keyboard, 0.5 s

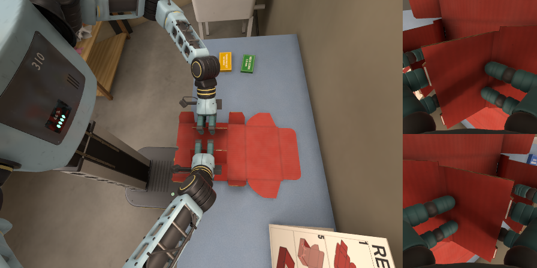R -54 599 182, 3 76 64, 5 -64 76, 31, tips 19 -24 109, 19 24 109, -19 24 109, -19 -24 109. L -48 597 258, -4 77 -64, 6 64 76, 32, tips 18 24 109, 19 -24 109, -19 -24 109, -19 22 108. Base. Camera 682, -11 91 39, 99 12 0

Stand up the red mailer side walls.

R> a5 r6 s78 i4 x1 L> d4 r5 w78 k4 x1 thumb 0 0 1 ring 0 2 1
